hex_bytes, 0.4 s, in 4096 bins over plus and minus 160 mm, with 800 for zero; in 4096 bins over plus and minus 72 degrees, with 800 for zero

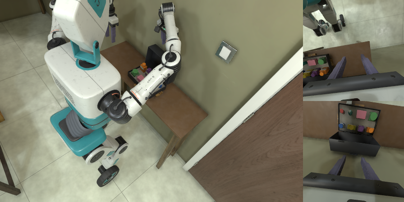R 202 711 940, 22 96 19, -64 0 77, 61. L -167 782 1045, 0 100 0, -64 0 77, 60. Base. Camera 980, 11 81 58, 99 -14 0

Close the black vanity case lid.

8487F1A69800800800866800800800800800800885800800800
